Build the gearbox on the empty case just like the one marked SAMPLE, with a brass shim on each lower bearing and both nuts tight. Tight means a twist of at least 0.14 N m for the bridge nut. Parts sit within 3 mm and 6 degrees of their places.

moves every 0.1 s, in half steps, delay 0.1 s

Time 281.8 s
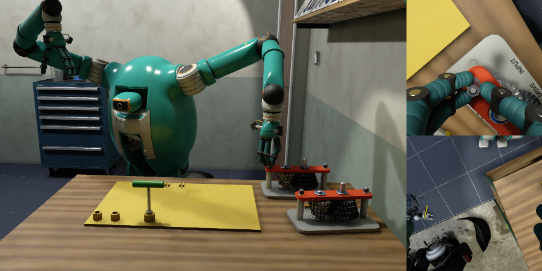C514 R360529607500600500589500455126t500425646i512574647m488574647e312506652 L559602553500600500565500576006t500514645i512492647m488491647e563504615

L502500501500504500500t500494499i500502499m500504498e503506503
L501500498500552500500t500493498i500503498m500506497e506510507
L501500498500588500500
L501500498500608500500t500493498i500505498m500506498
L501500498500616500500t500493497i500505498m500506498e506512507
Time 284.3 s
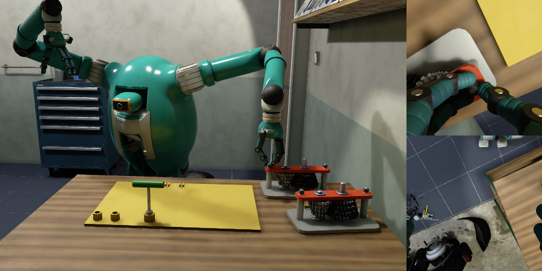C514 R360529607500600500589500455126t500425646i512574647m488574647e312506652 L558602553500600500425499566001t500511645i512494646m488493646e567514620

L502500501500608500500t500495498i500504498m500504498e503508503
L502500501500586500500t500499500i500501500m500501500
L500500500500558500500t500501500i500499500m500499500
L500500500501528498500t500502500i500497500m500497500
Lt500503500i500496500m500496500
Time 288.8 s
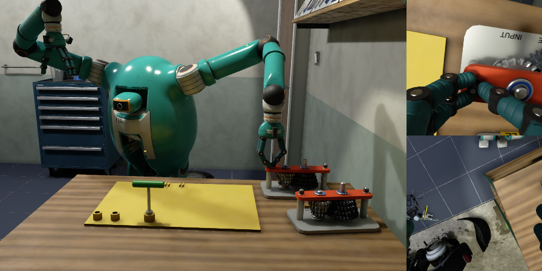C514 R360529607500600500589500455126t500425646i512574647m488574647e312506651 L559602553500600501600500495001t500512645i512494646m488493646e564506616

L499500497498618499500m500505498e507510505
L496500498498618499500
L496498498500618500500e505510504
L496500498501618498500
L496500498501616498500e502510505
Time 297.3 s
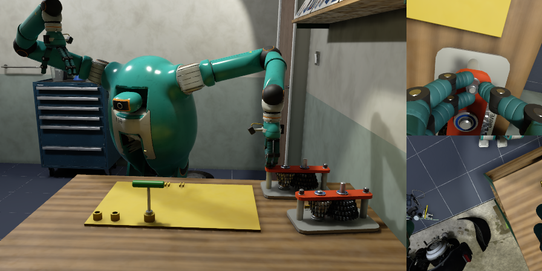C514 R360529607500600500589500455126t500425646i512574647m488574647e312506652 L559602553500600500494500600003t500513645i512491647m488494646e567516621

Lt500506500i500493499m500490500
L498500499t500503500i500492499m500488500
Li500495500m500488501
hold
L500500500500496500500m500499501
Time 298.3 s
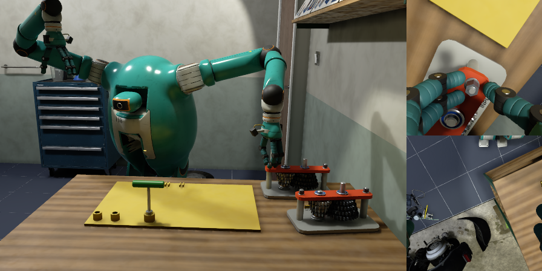C514 R360529607500600500589500455126t500425646i512574647m488574647e312506652 L559602553500600500451500587018t500518645i512483647m488483646e567515621

L499500497500382500500e497494497
L499500497499382502500
L499498497497384501500e499494497
L501498498500384500500
L501500498500382500500e498492495
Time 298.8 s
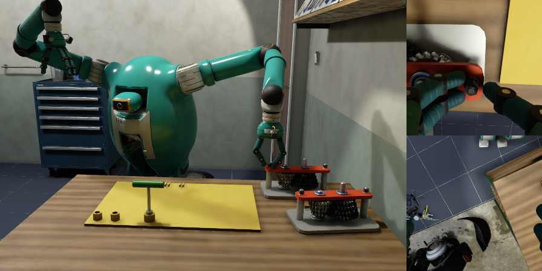C514 R360529607500600500589500455126t500425646i512574647m488574647e312506652 L558602552500600499400500497018t500518645i512483647m488483647e567513620

L501502498500382500500
L501500498500382500500e497494497
L501498498500382500500
L503500499500382500500e497492497
L502500501500382500500
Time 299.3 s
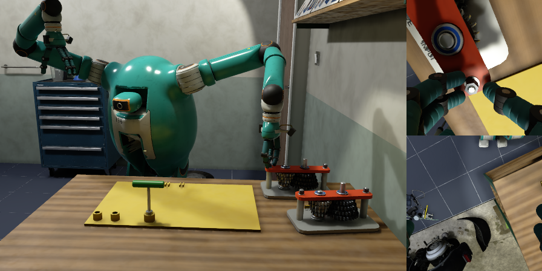C514 R360529607500600500589500455126t500425646i512574647m488574647e312506652 L558602552500600500458500409018t500518645i512483647m488483647e566511618

L502500501500382500500e497492497
L501500498498384499500
L502500501498382499500e497492497
L501500503500382500500
L502500501499384502500e497494497
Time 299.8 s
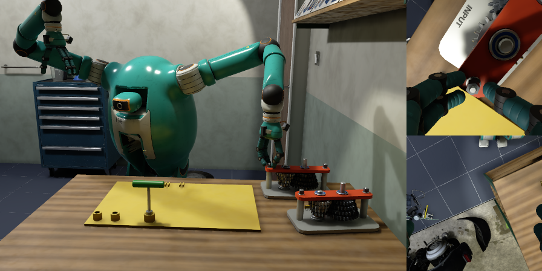C514 R360529607500600500589500455126t500425646i512574647m488574647e312506652 L559602552501600500562499421018t500518645i512483647m488483647e565509617

L502502501499382502500
L501500503500382500500t500497500i500504500m500504500e497492497
L499500502500382500500t500496500i500505500m500505500
L499500502500384500500t500496500i500505500m500505500
L499500502500384500500t500496500i500505500m500505500e495492496
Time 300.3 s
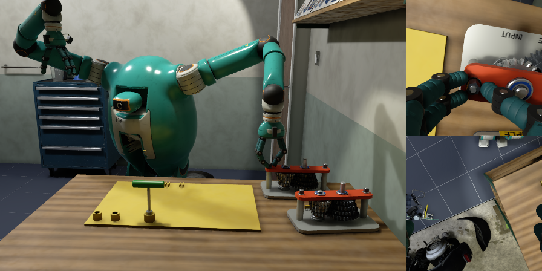C514 R360529607500600500589500455126t500425646i512574647m488574647e312506652 L559602552500600500598500519011t500515645i512486647m488487647e564506616

L497500501500386500500t500501500i500505500m500505500
L499500502499408502500i500505500m500505500
L499500502500436500500i500505500m500506500
L500500500500488500500i500505500m500500499e501502503
L500500500500538500500t500497499i500502499m500503498
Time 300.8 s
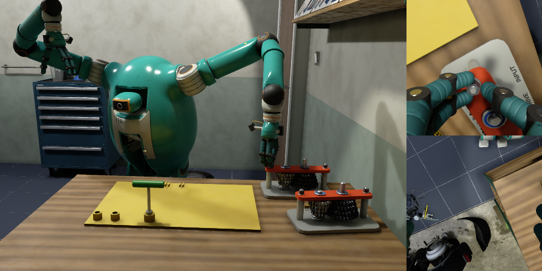C514 R360529607500600500589500455126t500425646i512574647m488574647e312506652 L559602553500600501555499583006t500516645i512493647m488492648e562503615

L502500501500578500500t500493498i500503498m500505497
L503500499500604500500t500493498m500506498e506510507
L501500498500616500500t500495498i500503498m500504498
L501500498500618500500i500504498m500505498e506512507
L501500498501618498500t500494498i500505498
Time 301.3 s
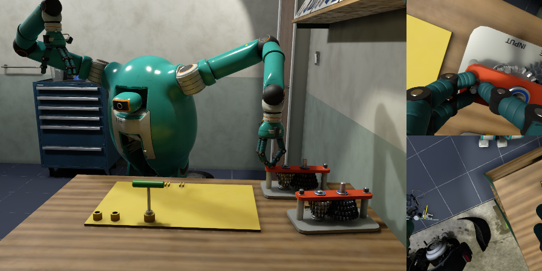C514 R360529607500600500589500455126t500425646i512574647m488574647e312506652 L559602553500600500599500515002t500513645i512493646m488493646e564506616

L499500497501618498500e505510504
L499500497500618500500m500505498
L499500497500616500500t500493497i500506497m500505498e504510506
L499500497500618500500
L497500497500618500500e504510506
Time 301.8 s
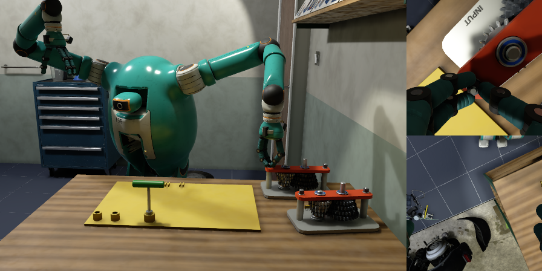C514 R360529607500600500589500455126t500425646i512574647m488574647e312506652 L559602552500600500558500419002t500512645i512493646m488494646e565508617

L496500498500618500500
L496500498500618500500e504510506
L496500498500618500500
L496500498500616500500e504510506
L496500500500616500500
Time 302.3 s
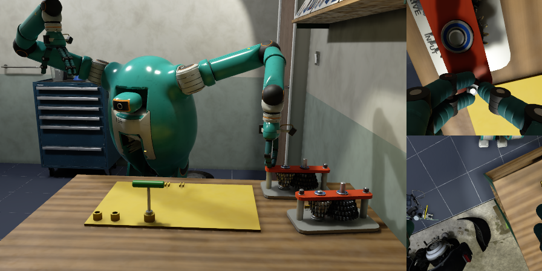C514 R360529607500600500589500455126t500425646i512574647m488574647e312506651 L559602552500600500454500411001t500512644i512493646m488494646e566511618

L497500501500620500500e504510506
L497500501500620500500
L497500501500616500500e504510506
L497500501500616500500
L499500502502618501500e503510503
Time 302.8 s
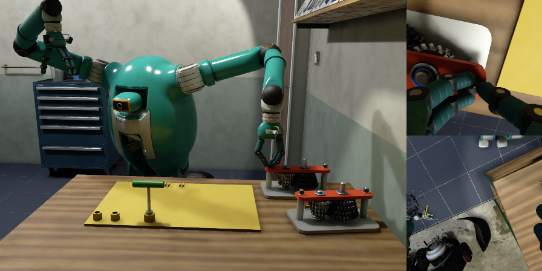C514 R360529607500600500589500455126t500425646i512574647m488574647e312506652 L558602552500600500400500500001t500512644i512493646m488494646e567513620

L499500502502618501500
L499500502500618500500e502510505
L499500502500618500500t500495498i500506498m500504499
L499500502502614501500t500497500i500504499m500502500e503508503
L499500502502594501500t500499500i500502500m500501500
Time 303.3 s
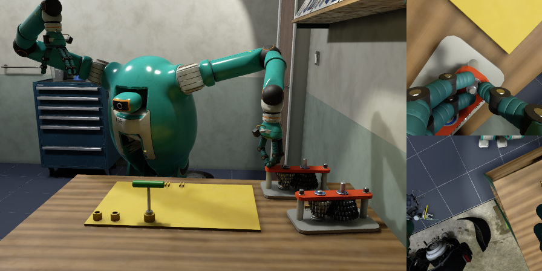C514 R360529607500600500589500455126t500425646i512574647m488574647e312506651 L559602553500600500454500589002t500512644i512492647m488495646e567515621

L500500500500568500500t500500499i500501499m500498500
L498500499500538500500t500502499i500500499m500496500
Lt500503499i500499498m500494500
Lt500504500i500498499m500493501
Li500495499m500488501
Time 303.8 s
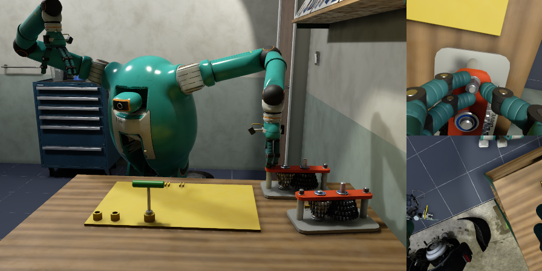C514 R360529607500600500589500455126t500425646i512574647m488574647e312506652 L559603553500600500495500600007t500515644i512488646m488493645e567516621

L498496499t500502501i500495500m500489501
L496476498500496500500
L490454494500488500500t500505501i500494501m500494501e501502509
L463452478500464500500t500507500i500493500m500494500e499500487
L436462461500436500500t500507500e496494457
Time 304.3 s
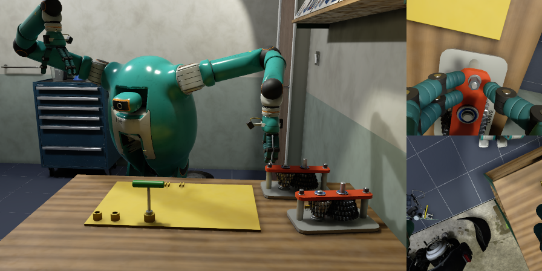C514 R360529607500600500589500455126t500425646i512574647m488574647e312506652 L557596552500600500488500599022t500520645i512481647m488480647e567516622

L419476449500424500500t500504500i500496500m500497500e494490437
L415486448500422500500e490492431
L415490448499420502500e486494425
L415494448499420502500e482496423
L415492448497420501500e477498424
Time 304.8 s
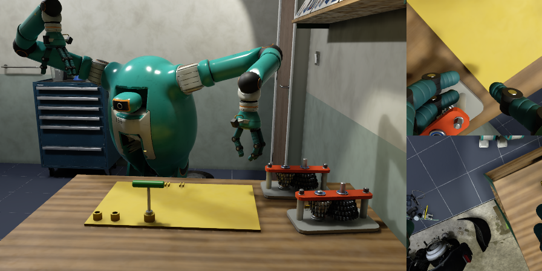C514 R360529607500600500589501455126t500425646i512574647m488574647e312506651 L535591538500600500426499567031t500525645i512476646m488476647e565514606

L415496450500420500500
L415496448500422500500
L415494448498422499500
L415496450497420501500
L415496448499420502500
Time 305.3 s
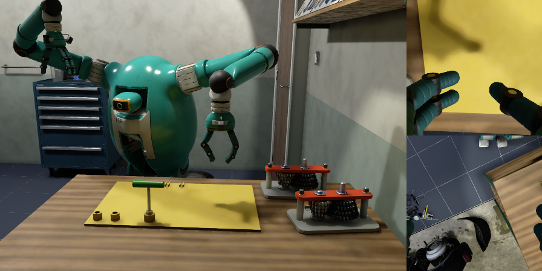C514 R360529607500600500589501455126t500425646i512574647m488574647e312506652 L512590524500600500400500501031t500525645i512476646m488476647e557514584

L415496448499420502500
L415494448500422500500e440498430
L415494448498422499500
L413494449497420501500
L415496450499422502500
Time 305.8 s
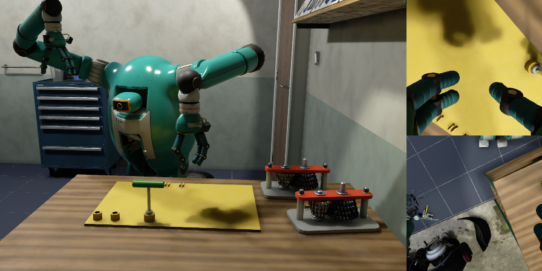C514 R360529607500600500589501455126t500425646i512574647m488574647e312506652 L489589510500600500425500433031t500525645i512476646m488476647e541514565

L417498449500422500500
L415500448500420500500
L418504453497426501500e416504457
L435510463497450501500e430504469
L455514473498474499500
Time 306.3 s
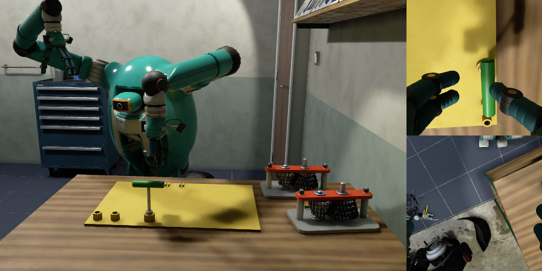C514 R360529607500600500589501455126t500425646i512574647m488574647e312506651 L467589497500600500485500401031t500525645i512476646m488476647e519516550

L477512486500488500500
L493506495
hold
hold
L503512499
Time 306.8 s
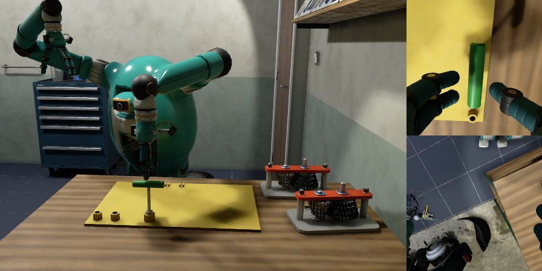C514 R360529607500600500589500455126t500425646i512574647m488574647e312506652 L463591494500600500494500400031t500525645i512476646m488476647e512517547

L503522497
L503528499
L501526498
L500522500
L500518500
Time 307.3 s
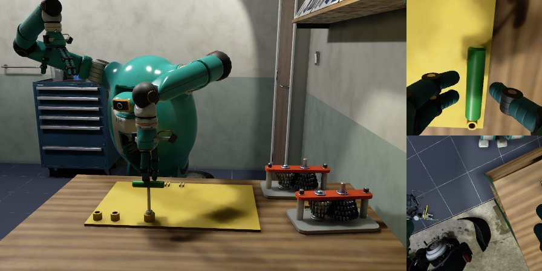C514 R360529607500600500589500455126t500425646i512574647m488574647e312506652 L463597494500600500493500400031t500525645i512476646m488476647e512520547

hold
L500504500
L500500500t500496500i500504500m500504500
Li500505500m500505500
Lt500496500m500505500
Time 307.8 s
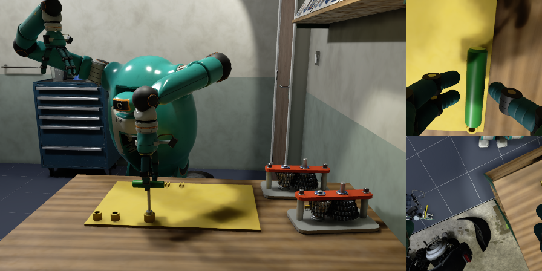C514 R360529607500600500589500455126t500425646i512574647m488574647e312506652 L463599494500600500493500400028t500523645i512478647m488478647e512521546

Lt500496500i500505500m500505500
Lt500496500i500505500m500505500
Lt500496500i500505500m500505500
Lt500501500i500505500m500505500
Lt500496499i500503499m500503499
Lt500485494i500510496m500510496
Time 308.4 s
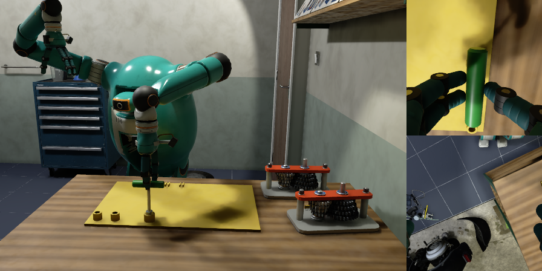C514 R360529607500600500589500455126t500425646i512574647m488574647e312506652 L463599494500600500493500400017t500519646i512484647m488484647e512521546

Lt500475489i500516493m500516493
Lt500474486i500518491m500519491
Lt500474487i500520491m500520491
hold
Lt500475488
hold
L500498500
L500488500
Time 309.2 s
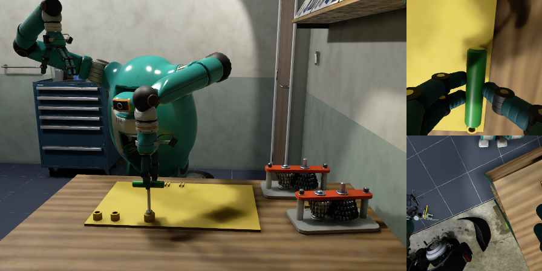C514 R360529607500600500589500455126t500425646i512574647m488574647e312506652 L463599494500600500493500400013t500516645i512486646m488486646e512521546

L502474501
L513452505
L531438513500498500500
L559444524500496500500
L583458534500494500500
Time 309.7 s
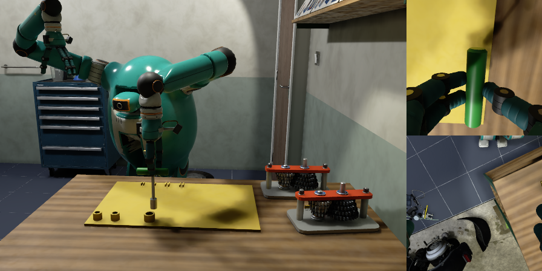C514 R360529607500600500589500455126t500425646i512574647m488574647e312506652 L468588496500600500494500400013t500516645i512486646m488486646e516517549

L597472538500494500500
L599478538500494500500
L599480538
L599482538502496501500
L601484539502494501500
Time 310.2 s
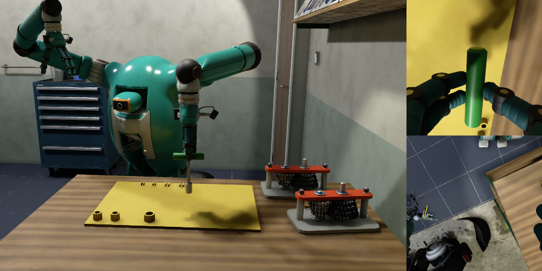C514 R360529607500600500589500455126t500425646i512574647m488574647e312506652 L494581506500600499499499400013t500516645i512486646m488486646e538513562

L602484542503494499500
L600482541501494498500
L599482538500494500500
L599482538500494500500
L600484541502494501500
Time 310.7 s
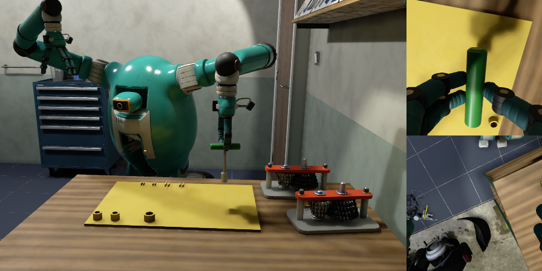C514 R360529607500600500589500455126t500425646i512574647m488574647e312506652 L521576517500600499505499400013t500516645i512486646m488486646e554513581

L598484540502494501500e535512566
L599484538500494500500
L599482538500496500500
L600482541501494498500
L598482540501494498500
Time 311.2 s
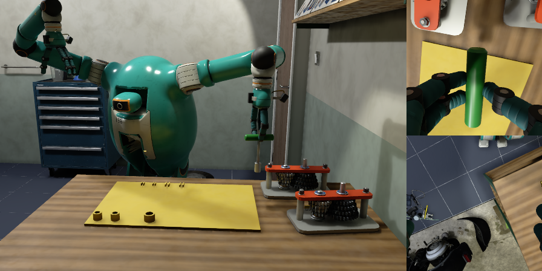C514 R360529607500600500589500455126t500425646i512574647m488574647e312506652 L548571527499600499510499400013t500516645i512486646m488486646e563515599

L601484539500494500500
L601484539500494500500e511510541
L598484540e510512534
L598484540500496500500e506506528
L598484540502494501500e502502520
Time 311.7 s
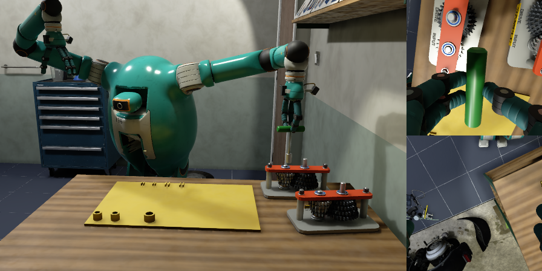C514 R360529607500600500589500455126t500425646i512574647m488574647e312506652 L575567538499600499515499401013t500516645i512486646m488486646e567517611

L598486540503494499500e501502513
L599492538501494498500
L597504538501494498500
L588516534500494500500
L560528523
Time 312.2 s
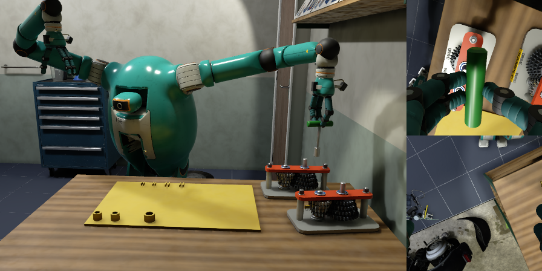C514 R360529607500600500589500455126t500425646i512574647m488574647e312506652 L601566549499600500520500402013t500516645i512486646m488486646e567517614

L530536512
L509526504499500497500
hold
hold
hold
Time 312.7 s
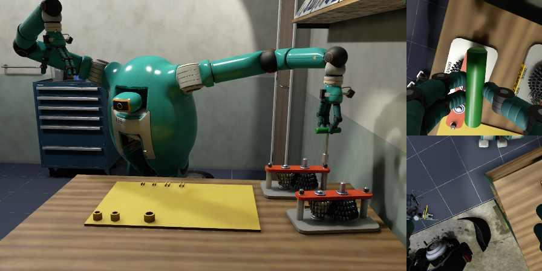C514 R360529607500600500589500455126t500425646i512574647m488574647e312506652 L607571551500600500521500402013t500516645i512486646m488486646e567518614

L503504499
L503508497
L502506496
hold
hold
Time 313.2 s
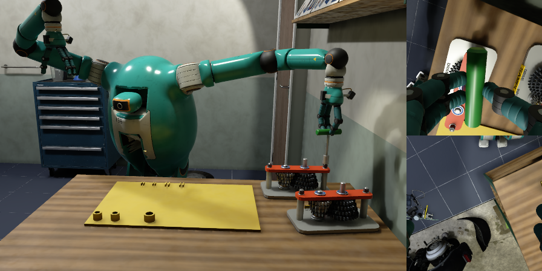C514 R360529607500600500589500455126t500425646i512574647m488574647e312506652 L608573551500600500521500402013t500516645i512486646m488486646e567518613

hold
L501502503500502500500
L501506503
L501506503
L500506500e502508501
L500506500
L500506500
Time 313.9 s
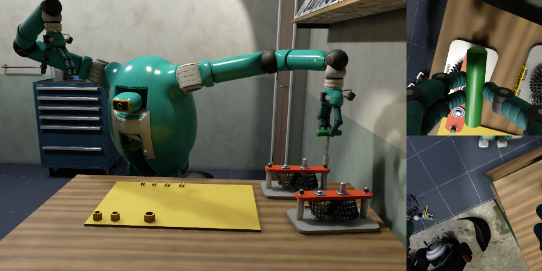C514 R360529607500600500589500455126t500425646i512574647m488574647e312506652 L608574551500600500520500402013t500516645i512486646m488486646e568519614

L500506500
L498506499
L498504499
L500502500
hold
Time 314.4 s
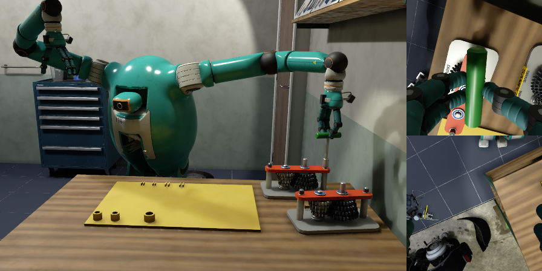C514 R360529607500600500589500455126t500425646i512574647m488574647e312506652 L608576551500600500520500402013t500516645i512486646m488486646e568520614

hold
L500498500500516500500
L500498500500536500500
L500500500500558500500
L500500500500574500500e502508501
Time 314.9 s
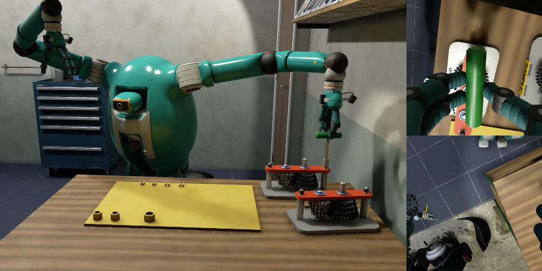C514 R360529607500600500589500455126t500425646i512574647m488574647e312506652 L608576551499600500503500400013t500516645i512485646m488486646e568520614

L500500500500570500500
L500500500500556500500
L500500500500548500500
L500500500500544500500
L501500503500534500500
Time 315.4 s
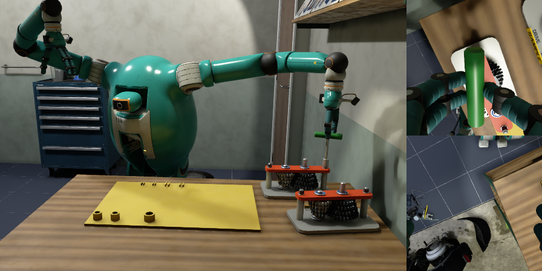C514 R360530607500600500589500455126t500425646i512574647m488574647e312506652 L608576551499600500450500414013t500516645i512485646m488487646e568521613

L500500500500496500500
L500500500
hold
hold
hold
L500500500500488500500
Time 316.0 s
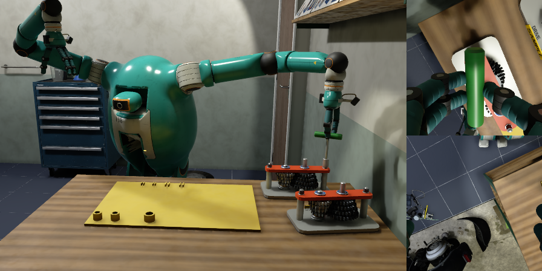C514 R360529607500600500589500455126t500425646i512574647m488574647e312506652 L608576551500600500448500415013t500516645i512485646m488487646e568520613

L500498500500480500500
L500490500500486500500
L498476499
L488454502500502500500
L471440501500508500500e500492511
